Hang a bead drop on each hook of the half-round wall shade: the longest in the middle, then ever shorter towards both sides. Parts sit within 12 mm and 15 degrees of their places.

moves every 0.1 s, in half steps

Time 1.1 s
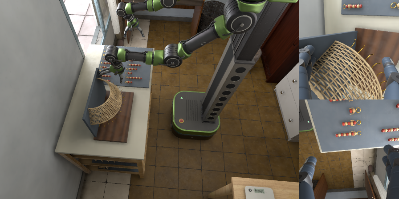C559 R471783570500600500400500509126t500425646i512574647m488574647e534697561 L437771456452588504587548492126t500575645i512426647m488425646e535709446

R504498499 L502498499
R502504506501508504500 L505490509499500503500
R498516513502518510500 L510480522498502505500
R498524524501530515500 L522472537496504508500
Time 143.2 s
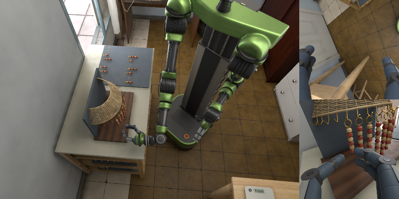C559 R463805376418511557558508581018t500482645i512517647m488517647e531767438 L586829376468585458551553568126t500575645i512426647m488426646e646778457

R529528498482460509500
R524526506482458509500
R522522513482458509500
R519518517483460506500
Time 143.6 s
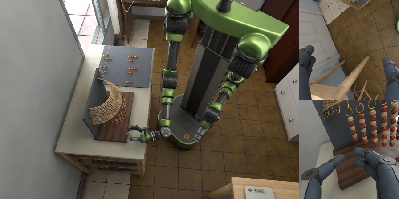C559 R467810376406512533535520592018t500482645i512517647m488517647e535779455 L586829376468585458551553568126t500575645i512426647m488426646e646778457

R515514518485464505500
R511510517489468504500
R507504512492480503500
hold
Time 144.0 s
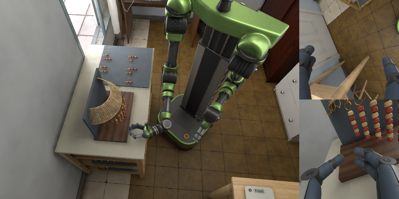C559 R470812378401512513515528595018t500482645i512517647m488517647e537785470 L586829376468585458551553568126t500575645i512426647m488426646e646778457

hold
hold
hold
hold
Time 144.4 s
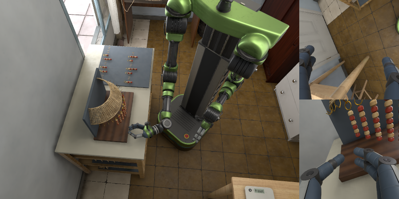C559 R470812378401512512515528595018t500482645i512517647m488517647e537785470 L586829376468585458551553568126t500575645i512426647m488426646e646778457

B497498500
B490492500
B481484500
R502496510 B472476500
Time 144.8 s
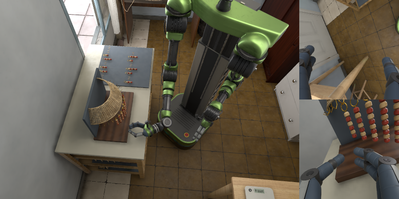C559 R470813382401511512515528595018t500482645i512517647m488517647e538785476 L586830380468585458551553568126t500575645i512426647m488426646e646778462

B464469500
B457464500
B453461500
B452459499
